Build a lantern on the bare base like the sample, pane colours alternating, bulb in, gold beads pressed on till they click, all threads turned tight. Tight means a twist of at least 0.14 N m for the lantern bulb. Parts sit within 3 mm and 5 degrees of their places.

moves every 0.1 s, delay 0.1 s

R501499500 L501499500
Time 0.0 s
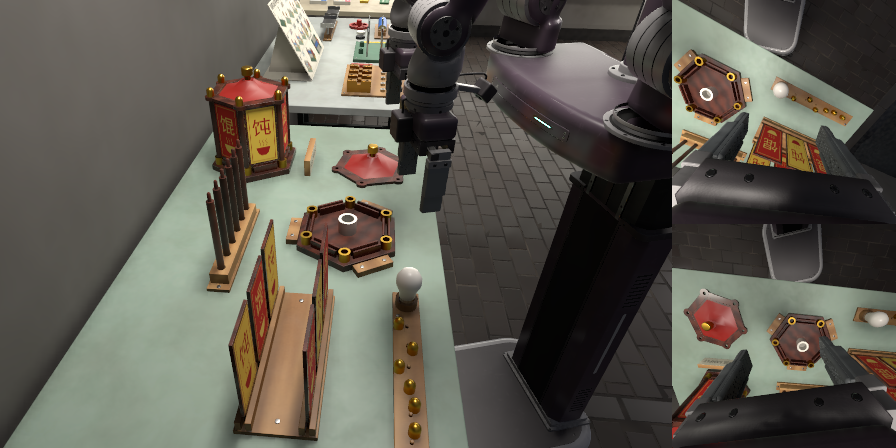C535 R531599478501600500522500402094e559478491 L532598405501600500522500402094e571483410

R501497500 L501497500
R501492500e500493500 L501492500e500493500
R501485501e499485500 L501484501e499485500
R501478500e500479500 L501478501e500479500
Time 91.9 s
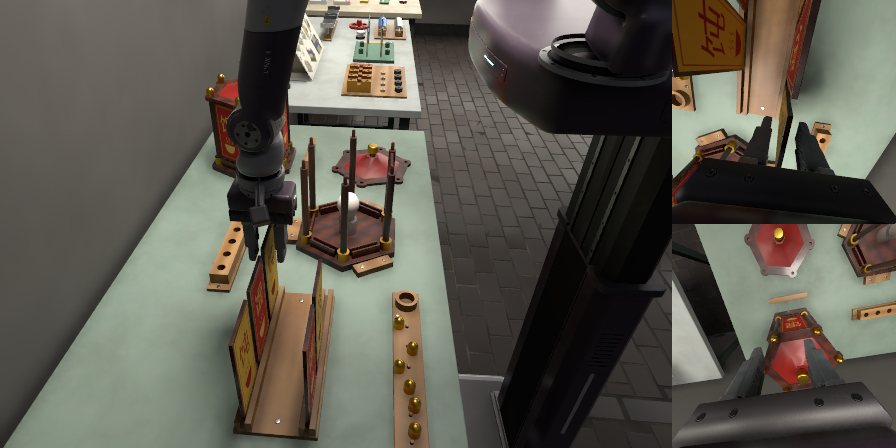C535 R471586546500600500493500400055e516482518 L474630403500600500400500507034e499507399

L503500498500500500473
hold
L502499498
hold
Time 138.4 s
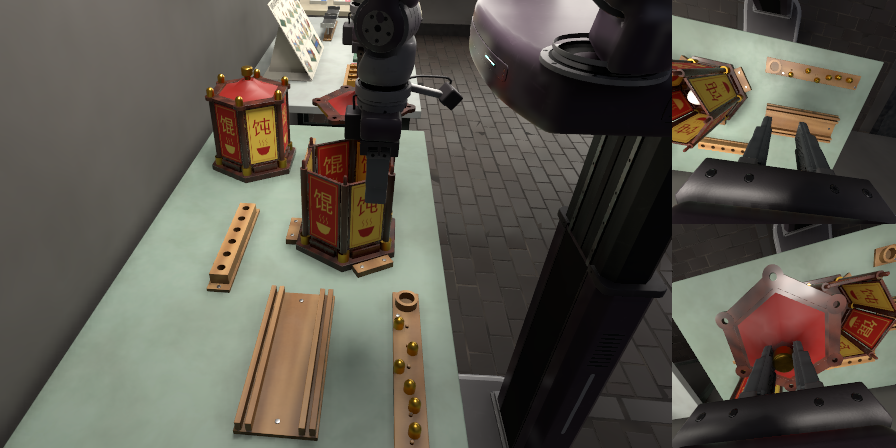C535 R514593493500600500493500400027e528466490 L516595399500600500494500400034e525468397

R491499460500482501500
R492500461500482500500
R492501463499482500500
R492503465499484500500
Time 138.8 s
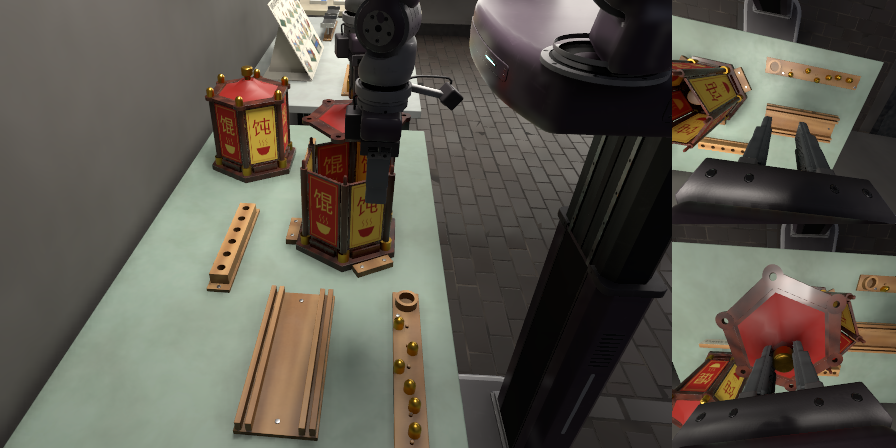C535 R510593476500600500520500402027e526467477 L516595399500600500494500400034e525468397

R493505469499485500500
R495505476500488500500
R497503482500492501500
R499501490499495501500
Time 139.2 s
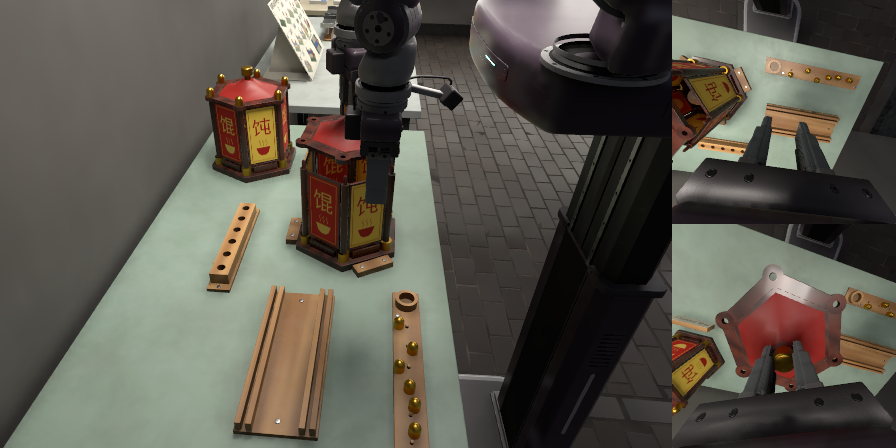C535 R507595463500600500541500409027e525470467 L516595399500600500494500400034e525468397

R501500496499498500500
R501499500
hold
hold
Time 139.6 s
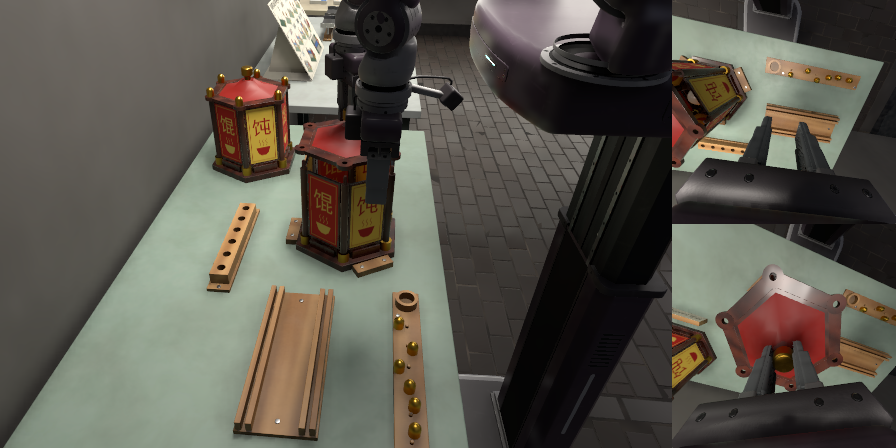C535 R507596460500600499545499411027e525471466 L516595399500600500494500400034e525468397

hold
R501499500
R501499501
hold
hold
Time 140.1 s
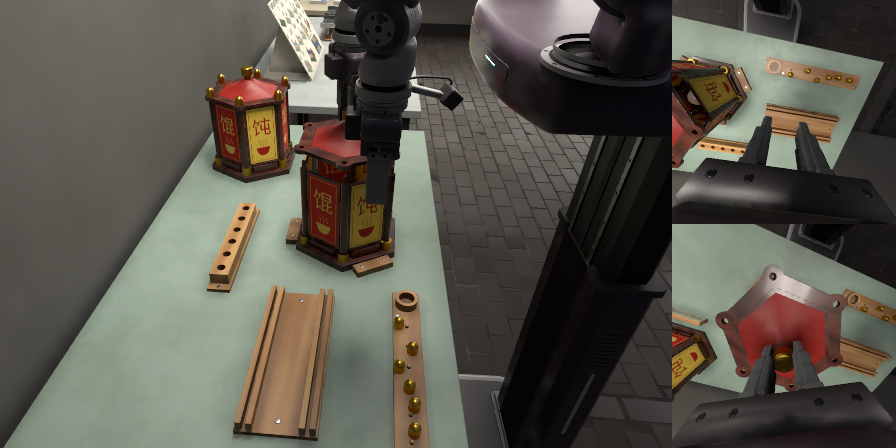C535 R507596461500600499545499411027e524471466 L516595399500600500494500400034e525468397

hold
R502503501
R502507501501500500500
R502508501
R502507501
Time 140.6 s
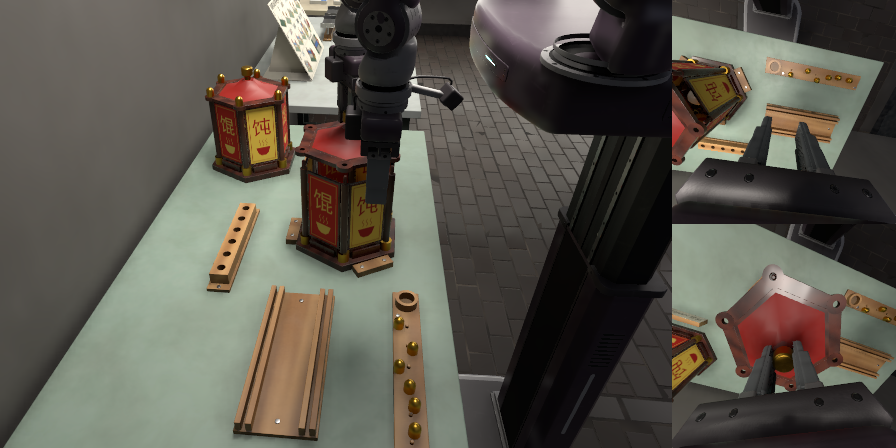C535 R507598461500600500545500411027e523472466 L516595399500600500494500400034e525468397

R502507501
R502506501
R501506501
R501508500
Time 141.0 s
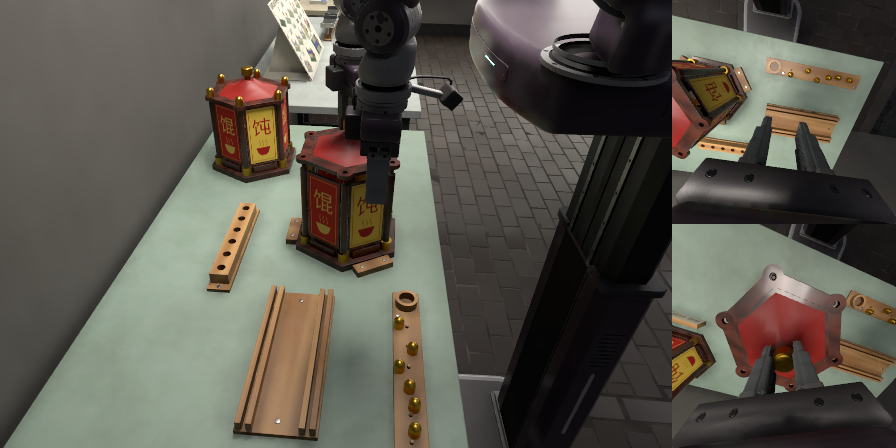C535 R507601462500600500545500411027e522475465 L516595399500600500494500400034e525468397

R501508500
R501506500
R502503500
hold
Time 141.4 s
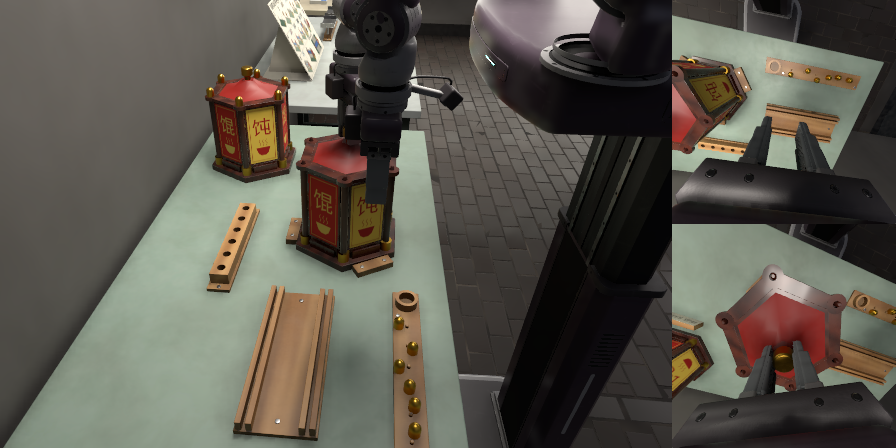C535 R507605462500600500545500411027e520479465 L516595399500600500494500400034e525468397

R501500500
hold
R501501500500500500515
hold
hold
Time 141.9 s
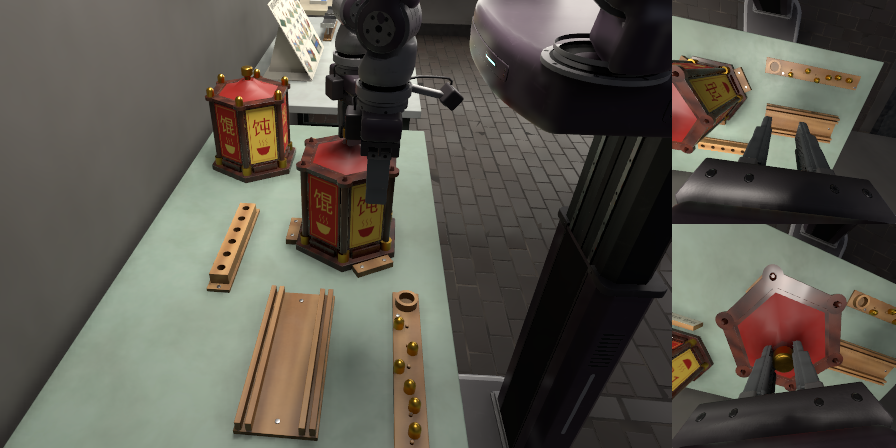C535 R507605461500600500545500411027e520479465 L516595399500600500494500400034e525468397

hold
hold
hold
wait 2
R501498500 L502500500500501500500
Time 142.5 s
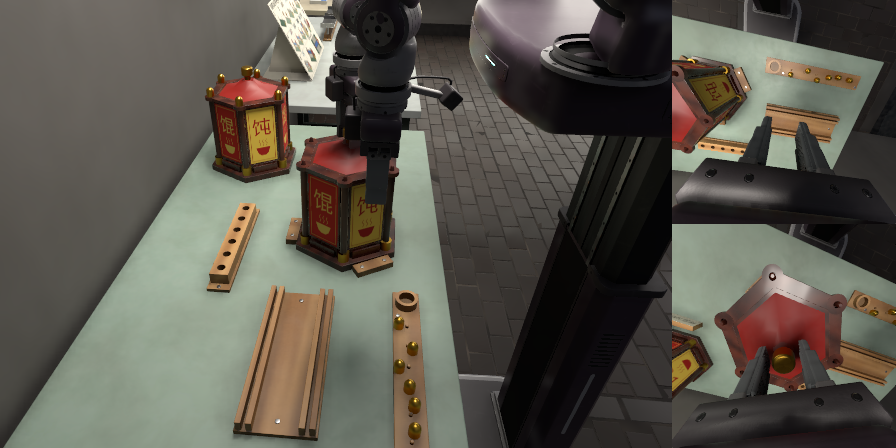C535 R507606462500600500545500411042e519479465 L516595399500600500494500400034e525468397

R501491500 L503505499500506500500
R501482501500500500504 L505512498500512500503
R501473503 L508523498500520501500
R498468507500501500500 L509531497500528501500
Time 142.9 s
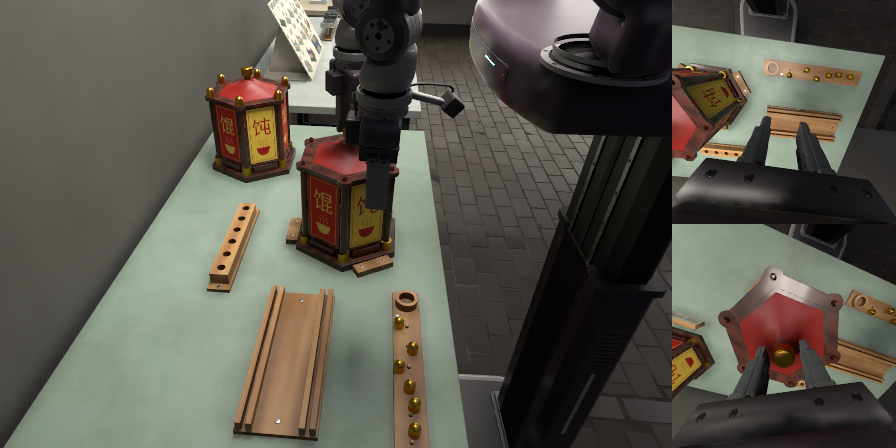C535 R507602462500600500545500411046e521476465 L517598398500600500485500401037e525471397

R493472519500505500500 L511534497500532500500
R488481532500508500500 L511534497499532500500
R486490534501508500500 L508529498499528501500
R487495531501507500500 L507523498500522501500
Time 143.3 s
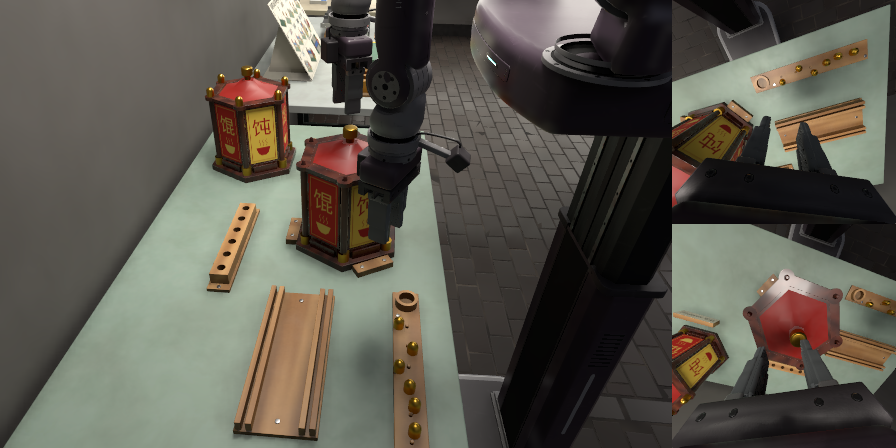C535 R504590469500600499539500408046e526467473 L521613397500600500443500418037e529486396

R489496528501507500500 L506520498500519500500
R490497526501507500503 L507519499500519500500
R490497525500507500500 L507519499500519500500e494519501
R490497525500506500500e498501510 L507519498500518501500e488518502
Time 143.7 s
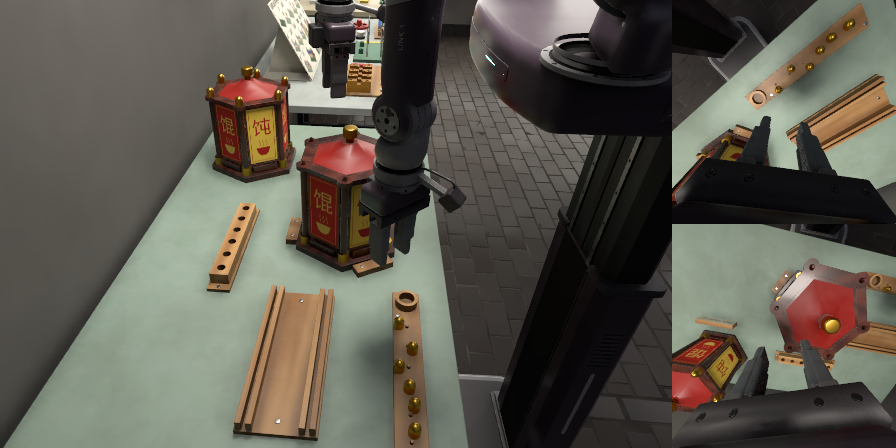C535 R498589481500600500529500404049e524466481 L524623397501600500420501440037e531496395

R490497526501506500500 L506521497500519501500
R486496533501508500500 L507526497500524501500
R484495540500510500500 L510533497500530501500
R483494544500511500500 L510538497499530501500
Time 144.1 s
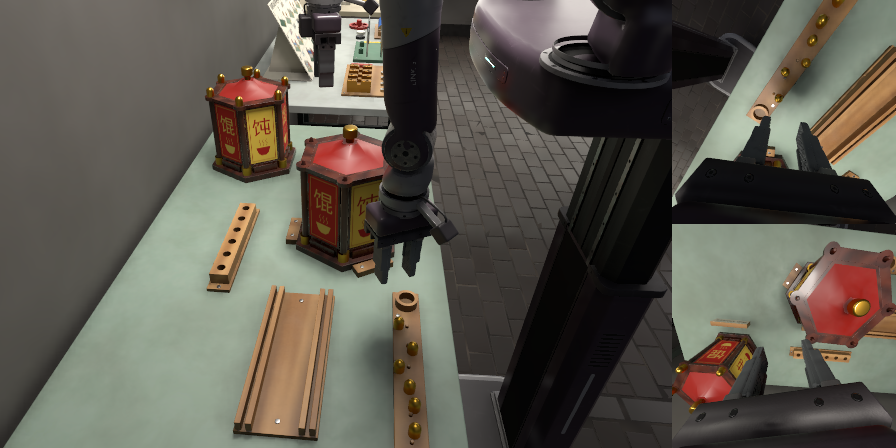C535 R492588493500600500519500402049e523467488 L526633396500600501406500467037e528506396

R482495546501511500500 L509540497499526500500
R481495545501511500500 L506534498500517500500
R482495543501511500500 L503524499500508501500
R487495534501509501500e496506512 L501512500e481514504
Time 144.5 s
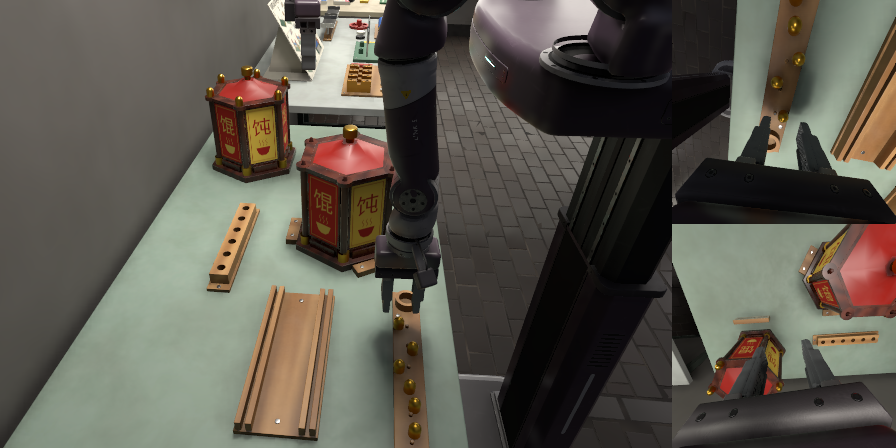C535 R484586512500600499503499400049e521470499 L530650395501600500400501504037e526523396

R492496523501506501500 L502503500
R495498511 L502499499500500500500
R499499503
hold
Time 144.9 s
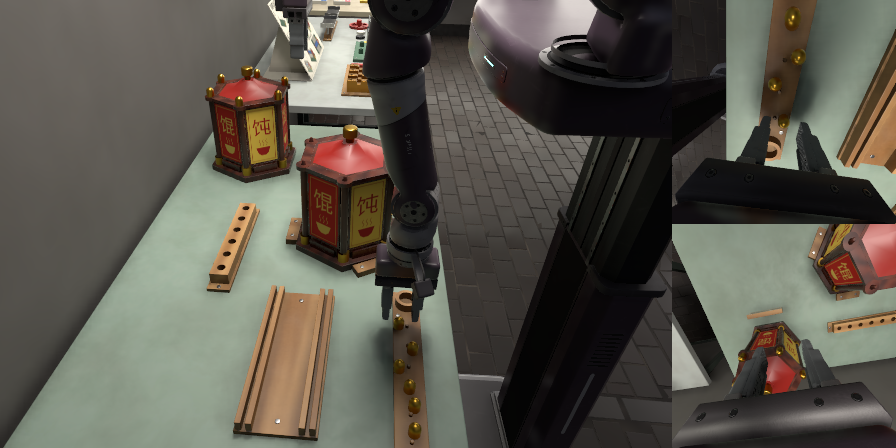C535 R479585523500600500493500400049e520473505 L530653395500600500400500506037e522526397

hold
hold
L500500500
L500502500500500500497
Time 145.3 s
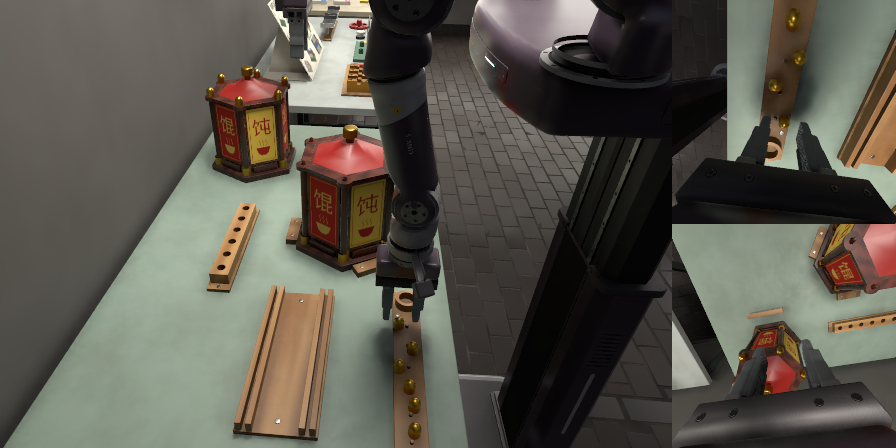C535 R479584523500600500493500400049e520473505 L530653395500600500400500506037e522526397

L501507500
L501511500501500500494
L501513500
L501511500
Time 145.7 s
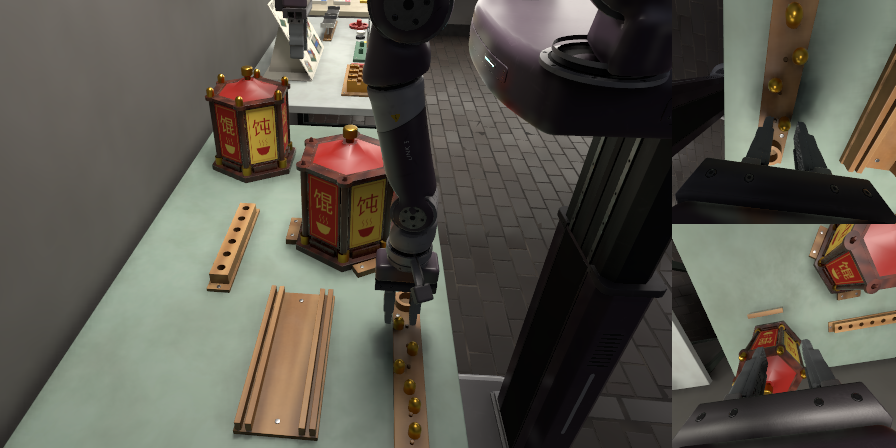C535 R479585523500600500493500400049e520473505 L530656395500600500400500506030e522529397

L501505500
hold
L501501499500500501470
hold
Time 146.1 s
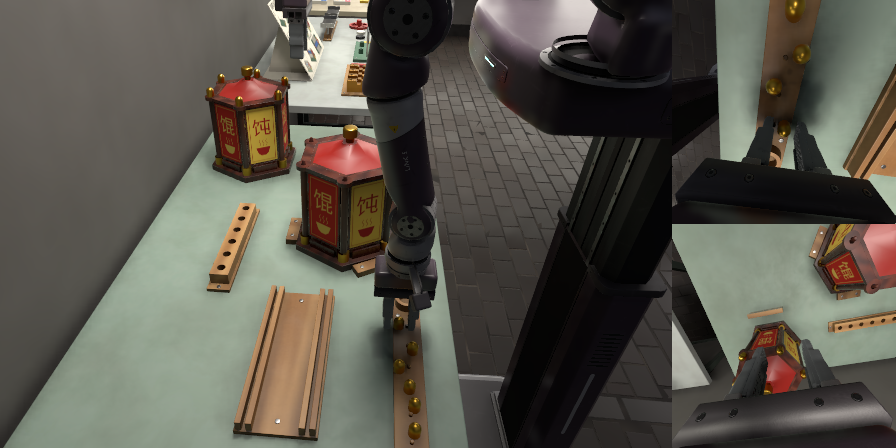C535 R479585523500600500493500400049e520473505 L530659395500600500400500506030e522532397

L501500500500500500500
hold
hold
L500493499
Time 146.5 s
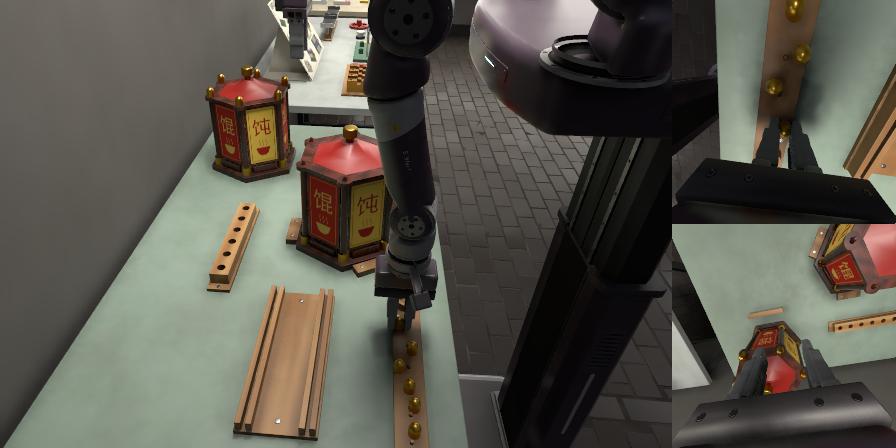C535 R479585523500600500493500400049e520473505 L530659395500600500400500506017e522532397

L500484499
L501471503
L501460508
Re500501500 L500454515e500455517
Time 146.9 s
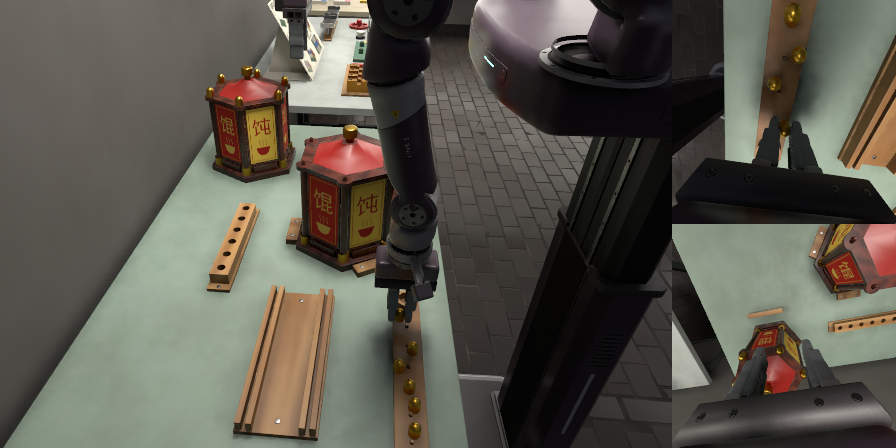C535 R478585523500600500493500400049e520473505 L530652396499600500400499506017e522525398

Re501501500 L500454521e501454522
L499455524
L498455525
L499455526
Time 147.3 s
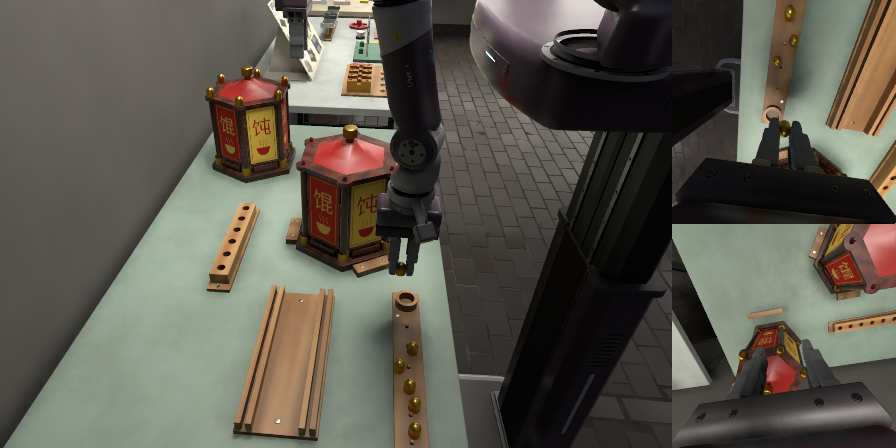C535 R479585523500600500493500400049e520473505 L529632404499600500400499506017e523505406

L499455526
L499458529
L499462534
L498469539
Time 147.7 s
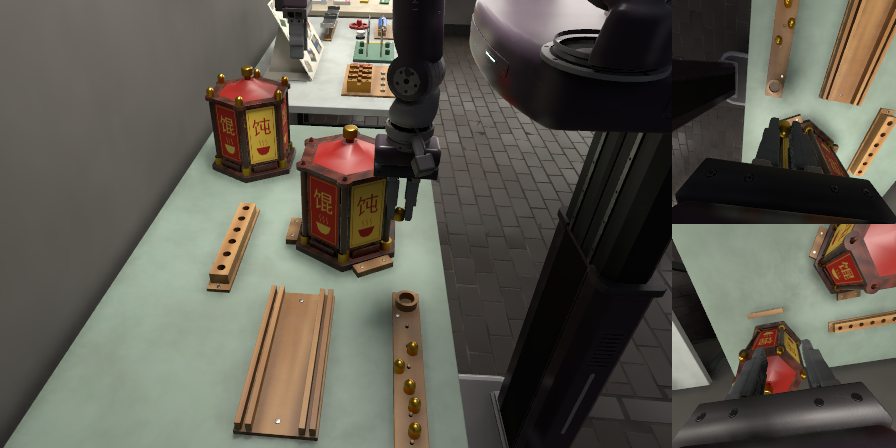C535 R479585523500600500493500400049e520473505 L527613416499600500400499506017e531486414

L497475544e520483515
L497482549
L498488550
L498494551501500499500
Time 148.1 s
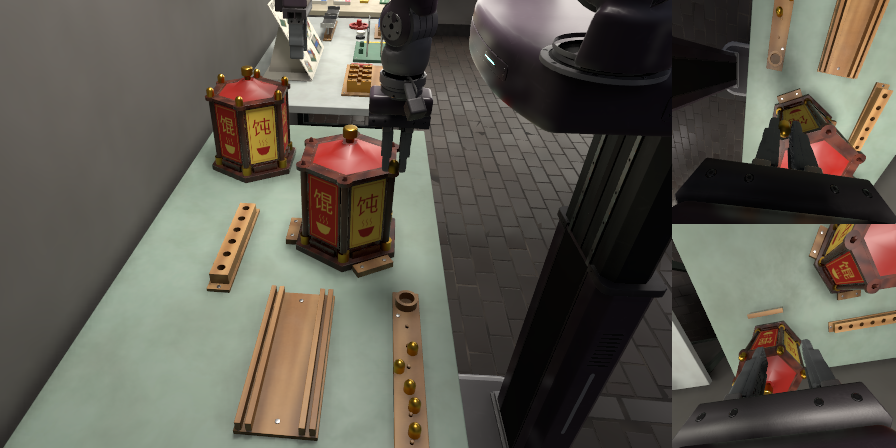C535 R479585523500600500493500400049e520474505 L525603434499600499400499506017e539478421

L497498552
L495499551
L492499550
L488499549
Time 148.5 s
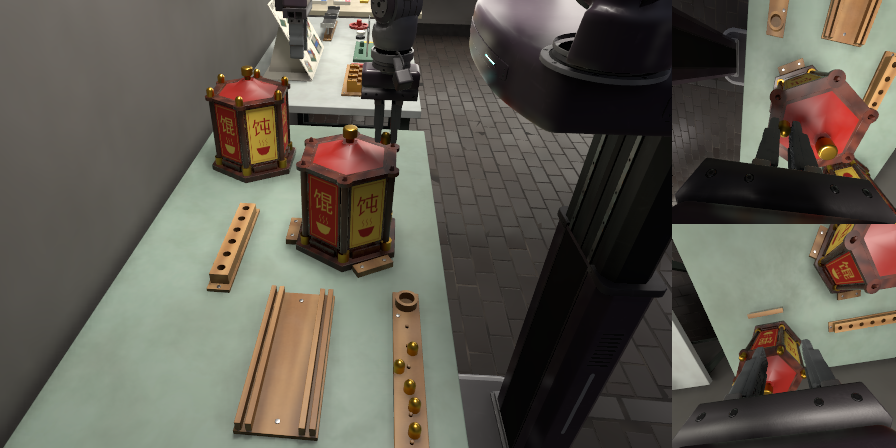C535 R479585524500600500493500400049e520474505 L522602456500600499400500506017e541482432

L485499548
L482499546
L480500542
L485505530
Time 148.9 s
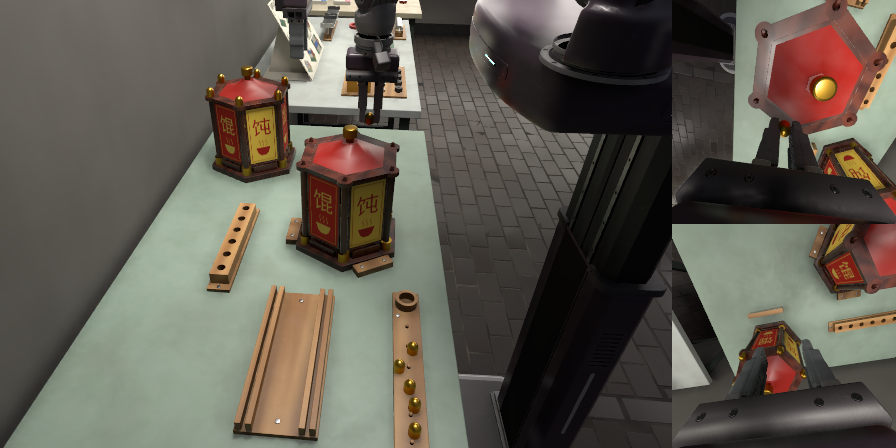C535 R479585523500600500493500400049e520474505 L514602477500600499400500506017e539490441

L492510518
L498508507
R502498498 L500503501
hold
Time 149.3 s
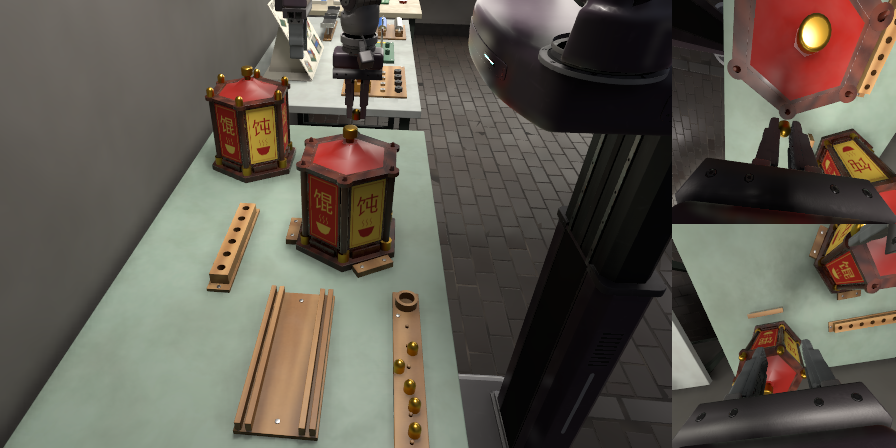C535 R478585524500600500493500400049e521474505 L509605486500600500400500506017e536498445

L501499499
hold
hold
hold
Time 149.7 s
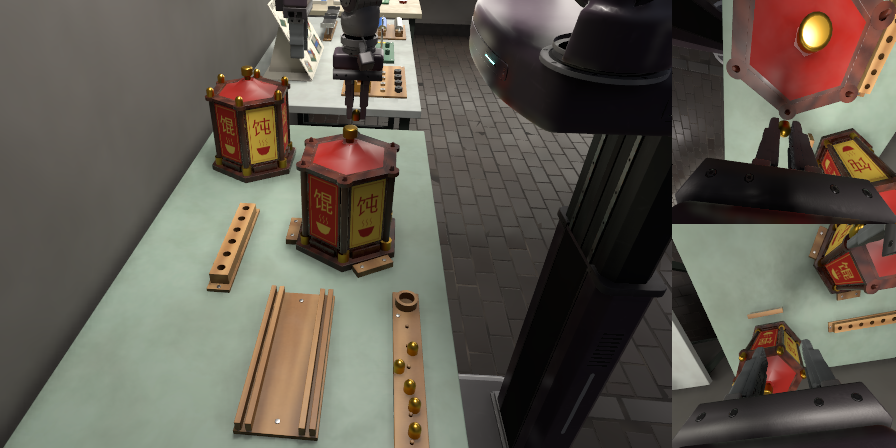C535 R479584523500600500493500400049e521474505 L509605486500600500400500506017e536498445

L501499500
hold
hold
L499503493
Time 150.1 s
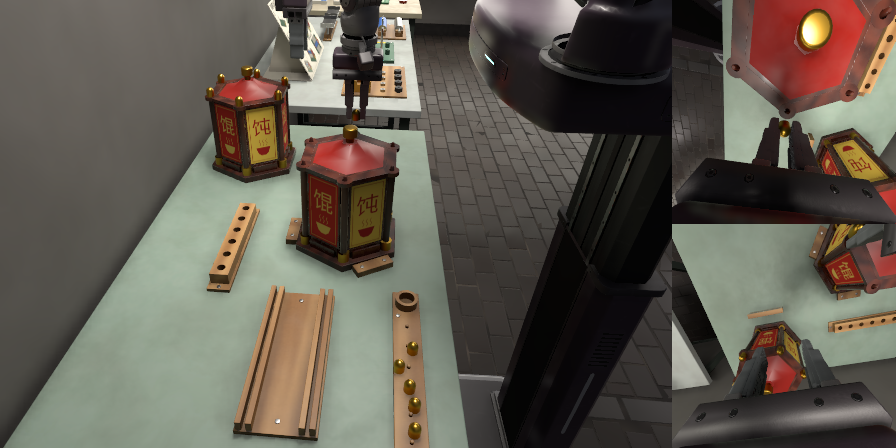C535 R479584523500600500493500400049e521474505 L509605486500600500400500506017e536498445

L497508487
L498508490
L500506496
L501506498
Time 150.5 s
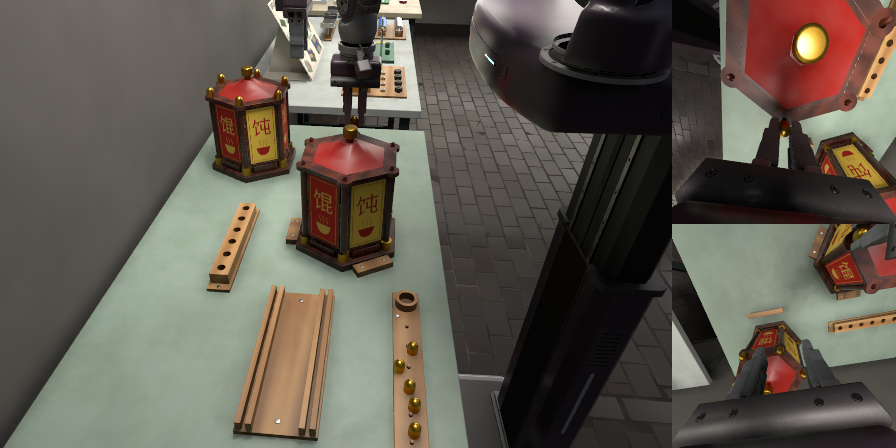C535 R479584523500600500493500400049e521474505 L508608483500600500400500506017e535499444

L501507499
L501507499
L501507499
L501508499
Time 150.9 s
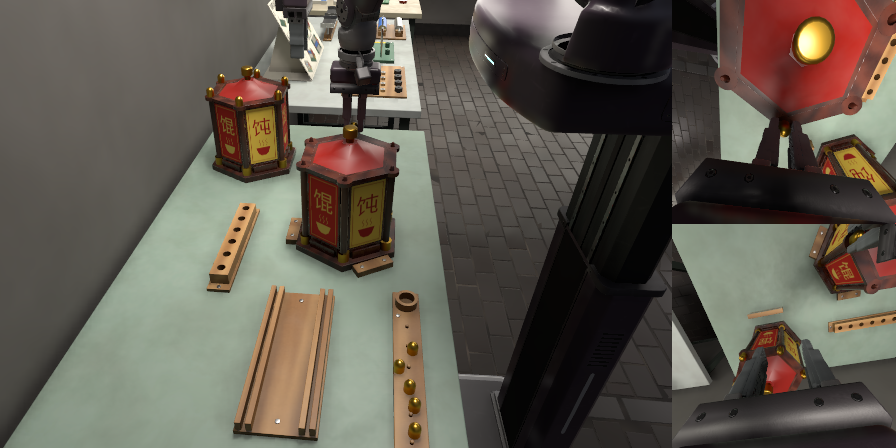C535 R479584524500600500493500400049e521474505 L508611483500600500400500506017e535502445

L501509498
L502509497
L502508496
L502504496
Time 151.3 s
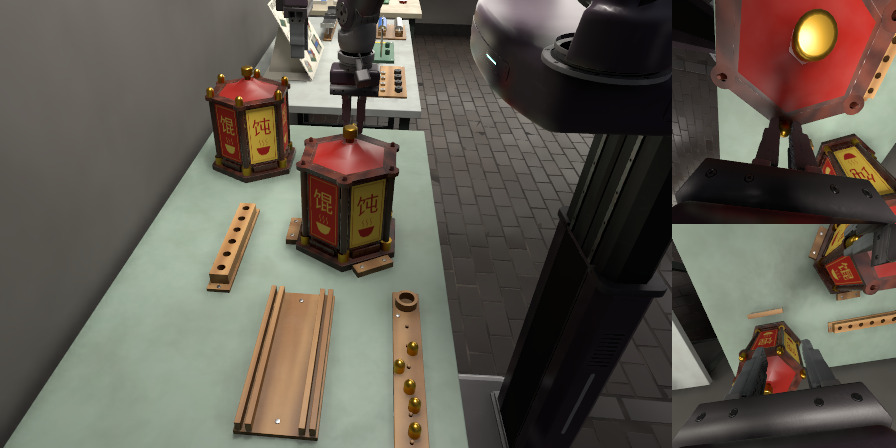C535 R479584523500600500493500400049e520474505 L508612484500600501400499506017e534503445

L502501496
L502498497
L502495498
hold
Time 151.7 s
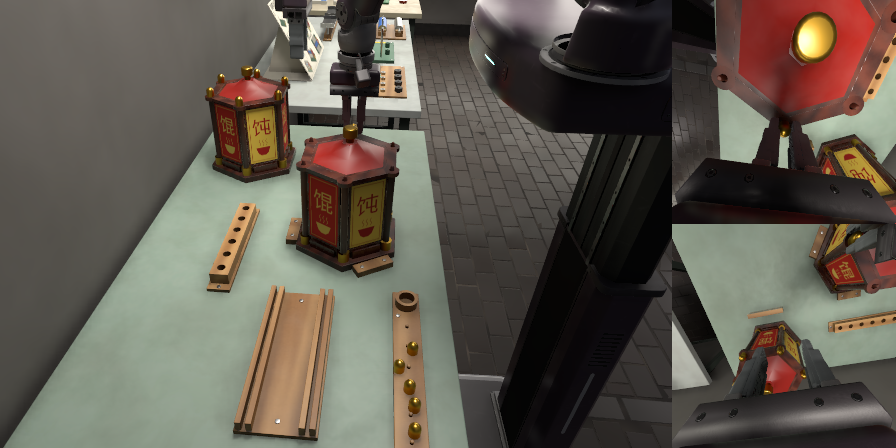C535 R478585524500600500493500400049e520474505 L508612483500600500400500506017e535502445

hold
L501498498
hold
hold
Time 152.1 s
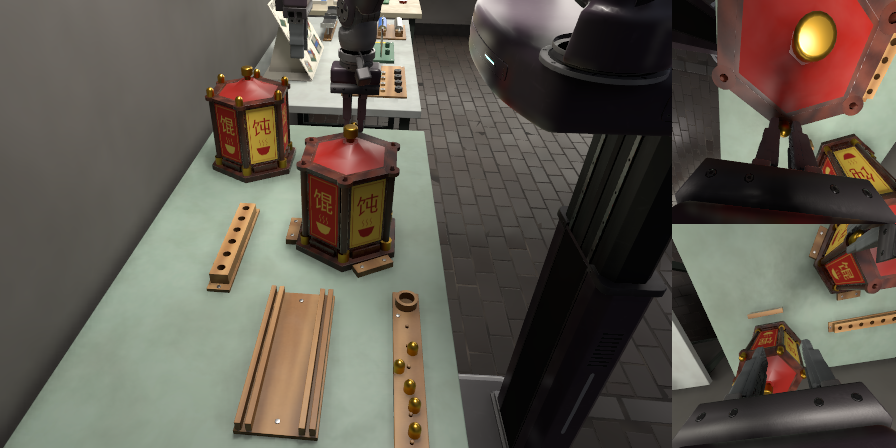C535 R479584523500600500493500400049e521473505 L508611483500600500400500506017e535501445

L501501499
L501502499500500500510
L502501499500500500508
hold
